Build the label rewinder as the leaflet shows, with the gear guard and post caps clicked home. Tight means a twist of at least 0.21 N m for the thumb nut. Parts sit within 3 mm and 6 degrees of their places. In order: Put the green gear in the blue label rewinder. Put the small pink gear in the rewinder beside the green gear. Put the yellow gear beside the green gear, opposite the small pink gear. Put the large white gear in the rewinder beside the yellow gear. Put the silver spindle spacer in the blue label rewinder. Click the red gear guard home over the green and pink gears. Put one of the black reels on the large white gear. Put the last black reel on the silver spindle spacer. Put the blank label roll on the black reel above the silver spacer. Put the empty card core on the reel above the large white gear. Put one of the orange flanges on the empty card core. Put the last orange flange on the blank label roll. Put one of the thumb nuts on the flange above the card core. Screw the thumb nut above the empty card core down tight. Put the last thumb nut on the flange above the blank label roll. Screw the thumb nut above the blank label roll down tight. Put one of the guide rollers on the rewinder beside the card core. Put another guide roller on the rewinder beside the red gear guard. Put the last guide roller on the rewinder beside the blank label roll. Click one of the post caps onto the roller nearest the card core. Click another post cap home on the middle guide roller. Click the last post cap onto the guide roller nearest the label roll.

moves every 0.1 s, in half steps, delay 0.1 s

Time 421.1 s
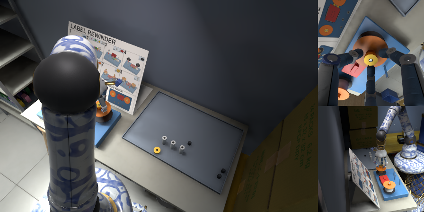C552 R447658371500600500479500402033t500475646i521512647m479512647e470557304

R502500499500476500500t500505500i495497500m505497500
Rt500505500i495497500m505497500
R500500500t500502500i495497500m501500500
R500500500500500500500t500502499i496498498m504498498
R500500500500502500500t500507497i490494495m510494495
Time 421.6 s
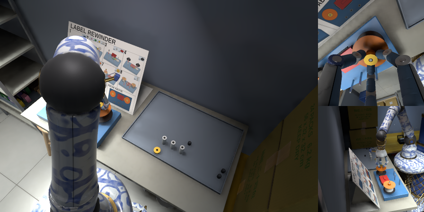C552 R447658371500600500496500400024t500480647i516509648m482510647e471557304

R500502500500516500500t500510496i487493493m514492493
R500502500500534500500i488493493
R500500500500566500500t500509496m512493494
R500500500500594500500
R500500500500606500500i487493493m513492493
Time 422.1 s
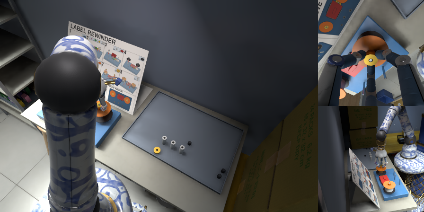C552 R447658371500600500452500412022t500481646i516509647m483510647e468556303

R500500500500608500500t500511495i485492492m514491492
R500500500500610500500t500512494i484492491m516490491
R500498500500610500500i483491491
R502498499500610500500t500512494
R502498499500608500500
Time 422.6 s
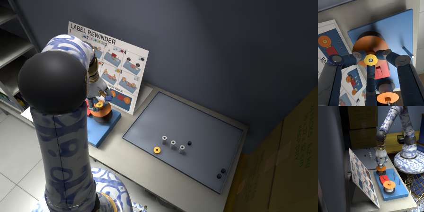C552 R447659371500600500400500493021t500481646i516509647m483509646e464555303

R500498500500608500500
R500498500500608500500
R500498500500610500500
R500498500500610500500
R499498498500610500500
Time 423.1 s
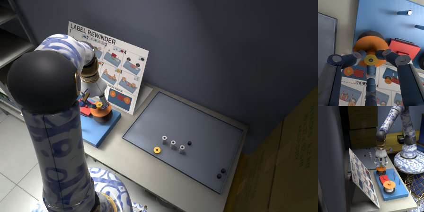C552 R447659371500600500440500580021t500481646i516509647m484509646e460555303

R499498498502608499500
R500498500502608499500
R500498500500610500500
R500498500501610502500
R499498498501608502500
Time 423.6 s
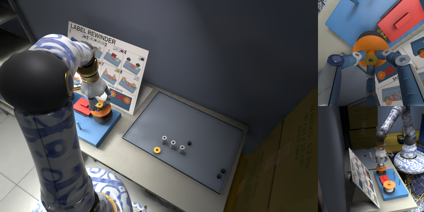C552 R447659371500600500535500594021t500481646i516509647m483509646e458555302

R499498498500608500500
R500498500500608500500
R500498500500610500500
R499498498500610500500
R500498500500610500500
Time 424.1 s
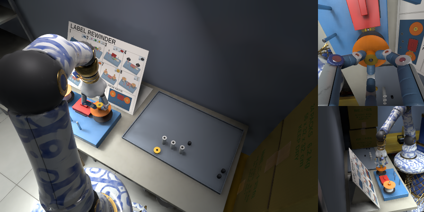C552 R447659371500600500598500521021t500481646i516509647m484509646e455555302

R500496500500608500500
R500496500500608500500
R500498500502608499500
R500496500502610499500
R500496500501604502500t500509496i487493493m512493494e501500497
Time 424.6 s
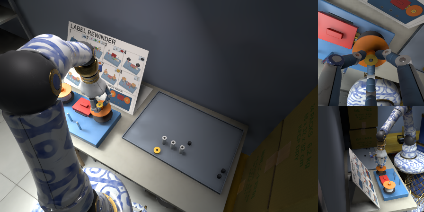C552 R447659371500600500571500429021t500481646i516509647m484509646e453555301

R500498500501580502500t500503499i495498498m504497498
R500498500500550500500t500499500i501500500m499500500
R500498500500510500500t500499500i501501500
R500498500500474500500t500498500i501501500m498501500
R500500500500434500500t500498500i501501500m498501500
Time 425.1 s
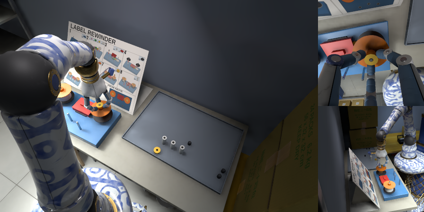C552 R447659371500600500546500411026t500479646i518510647m481510647e453555301

R500500500499406498500t500496500i505503500m496503500
R500500500499394498500i505503499
R499500498500392500500i504502499
R500500500500390500500t500499500i501501499
R502500499500390500500t500499500
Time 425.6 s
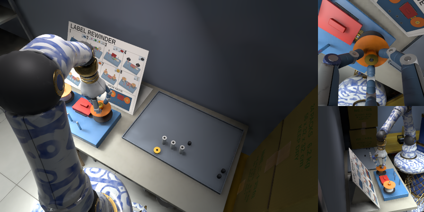C552 R447659371500600500599500484035t500475646i523513646m478513647e455555302

R500500500500392500500
R500500500500392500500
R500500500500390500500
R502500499500390500500
R500498500500390500500
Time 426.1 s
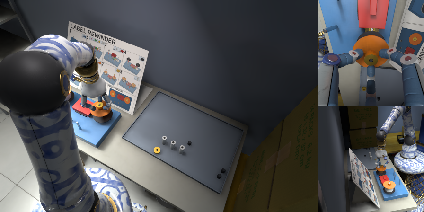C552 R447659371500600501567500574036t500475646i522513646m478513647e457555302

R500498500499392498500
R500500500499392498500
R500500500498392501500
R500500500498390501500
R500500500500390500500
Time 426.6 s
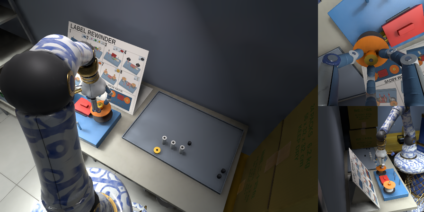C552 R447659371500600500473500596036t500475646i522513646m478513647e459555302

R500500500500392500500
R502500499499392498500
R500500500500392500500e519502503
R500500500500390500500
R502500499500390500500
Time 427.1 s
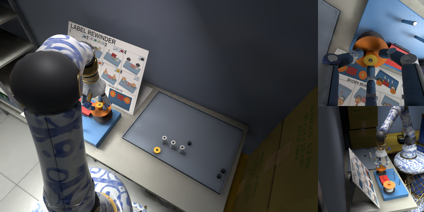C552 R447659371500600500405500530036t500475646i522513646m478513647e463555303

R500500500500390500500
R500500500500392500500
R500498500500392500500
R500498500500392500500
R500500500500390500500
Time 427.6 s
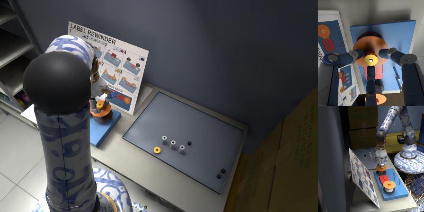C552 R447658371500600500423500436036t500475646i522513646m478513647e467556303

R500500500500390500500
R500500500500396500500t500502500i499499500m503498499
R500500500502420499500t500505500i497498500m505497499
R500500500500450500500
R500500500500476500500t500505500i497498500m504498500
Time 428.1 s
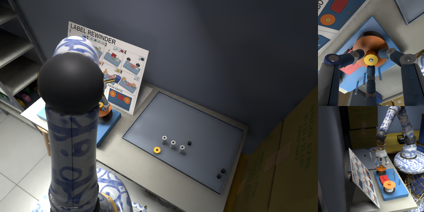C552 R447659371500600500492500400028t500478646i520512646m481511646e470557304

Rt500505500i497498500m503498500
Ri497498500m503498500
Rt500499500i497498500m499500500
R502500499500502500500t500504498i496498498m504497498
R501500497500516500500t500512495i487493494m514492493
R500500500500536500500t500519491i480488488m522487487
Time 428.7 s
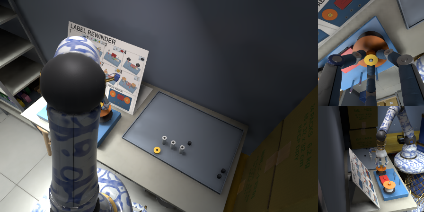C552 R447659371500600500494500400024t500481647i517510646m483510646e470557304

R500500500500568500500t500519490i479488487m523487486
R500500500500596500500t500520489i478488486m522485485
R500500500500612500500t500521489i477487485m523484484
R500498500500614500500m523483484
R499498498500614500500i477486485
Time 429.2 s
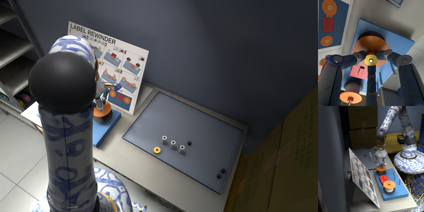C552 R447659371500600500427500432020t500482646i516510645m485510646e466556303

R499498498500614500500
R500498500500614500500
R500498500500614500500
R500498500501614502500
R499498498501614502500m522482484
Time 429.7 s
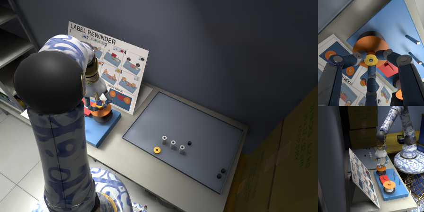C552 R447659371500600500404500529020t500482646i516509645m485510646e462555303

R499498498500614500500
R500498500500614500500
R500498500500614500500
R500498500500616500500
R500498500500616500500
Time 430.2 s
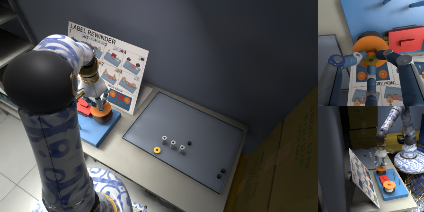C552 R447659371500600500477500597020t500482646i516509645m485510646e459555302

R499498498501610502500
R499498498501592502500i477487485m521481484
R500498500500574500500
R500496500500564500500
R500496500502560499500
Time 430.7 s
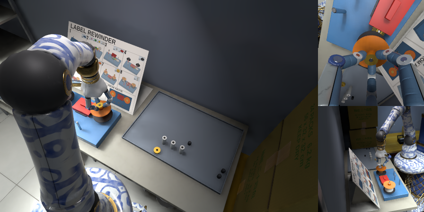C552 R447659371500600499559501581020t500482646i517509645m486511646e457555302

R499498498502546499500
R500498500500530500500i476489485m520479484
R500500500500500500500
hold
hold
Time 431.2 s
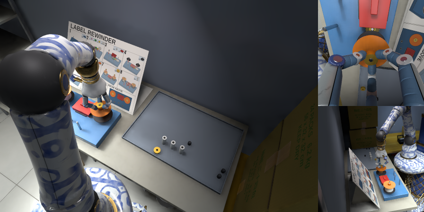C552 R447659371500600500576500565020t500482646i517509645m486510646e456555302

hold
Rm519478484
hold
R500498500500506500500
R500498500500516500500
R500500500500524500500
R500500500500526500500
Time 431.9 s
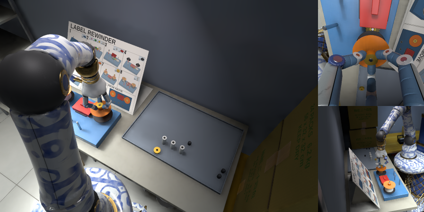C552 R447659371500600500580500560020t500482646i516509645m485510646e456555302

R500498500500520500500
hold
Rt500521488i476490486m518477484
hold
hold
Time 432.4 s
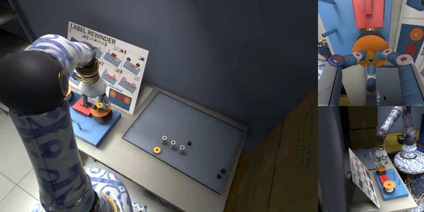C552 R447659371500600500586500551020t500482646i516509645m485510646e456555302

hold
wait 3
R499498498500512500500
R499498498500524500500
R499498498500528500500
R500498500502524499500
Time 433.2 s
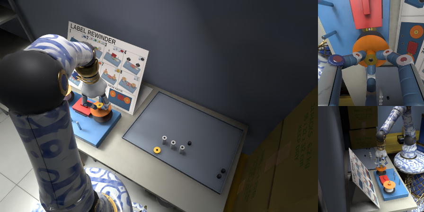C552 R447659371500600500591500542020t500482646i516509645m485510646e456555302

R500498500502516499500i477490486m518476483
R500498500500508500500
hold
hold
R500498500500508500500
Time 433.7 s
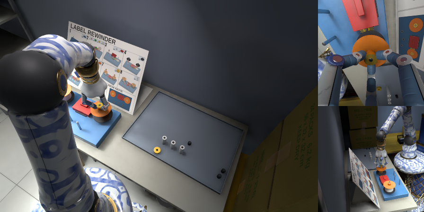C552 R447659371500600500594500534020t500482646i516509645m485510646e456555302

R500498500500514500500t500522488i478490487m517476483
R499498498500516500500
R499498498500516500500
R498498501500512500500
hold
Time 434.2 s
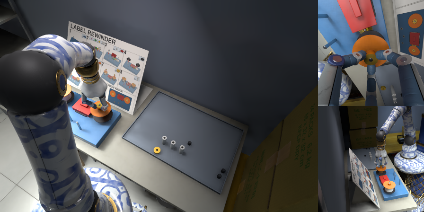C552 R447659371500600500597500523020t500482646i516509645m485509645e455555302

hold
R500498500500506500500
R500498500500512500500
R500498500502516499500i479491488m516475484
R498498501502514499500
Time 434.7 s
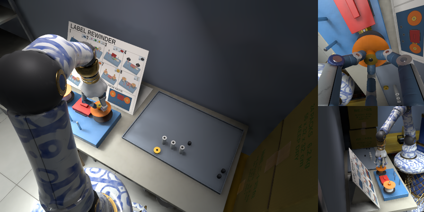C552 R447659371500600500598500518020t500482646i516509645m485509645e455555302

R498498501500510500500
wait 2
Rt500517492i484493492m516482488
Rt500506498i494497498m505493497
Rt500499500i501500500m499500500
R500498500t500499500i501501500
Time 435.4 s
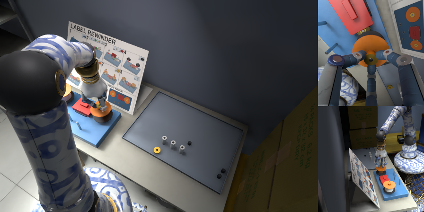C552 R447659371500600500599500512022t500481647i517509646m485511646e455555302

Rt500498499i501501499m498500499
Rt500498499i501501499m498500499
Rt500496500i503502500m496500500
Rt500497500
Ri502501500
Rt500499500i501501500m498501500
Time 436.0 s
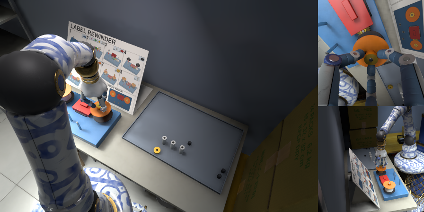C552 R447659371500600500599500512031t500476646i521512646m480512646e455555302

R500498500t500499500i501501500
R501488497i501501501m498501500
R506474493500498500500t500499501i502501501
R519462474500494500500
R536456453500492500500t500499500
R553462433500486500500
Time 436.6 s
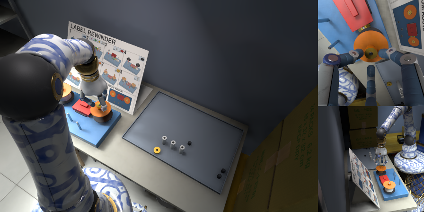C552 R450653368500600500599500515035t500475647i522513646m478513646e456552293

R567474425500482500500
R578486424497480499500
R585492430497478499500
R590498436497476499500
R594504441497476499500
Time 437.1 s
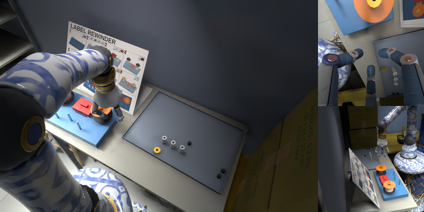C552 R469648349500600501595500531036t500474646i522513646m478513646e457550275

R598514450497478499500
R600526458499478498500
R597542466499480498500
R589558474499484498500
R573576483498488496500
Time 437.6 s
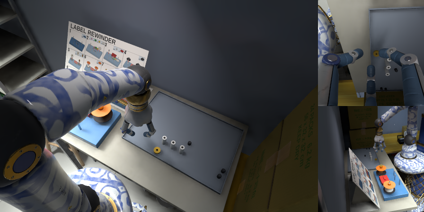C552 R494655338499600501587501549036t500474646i522513646m478513646e460550279

R556588488498492496500
R536586493499494498500
R521574497
R510554498
R504534498501500497500
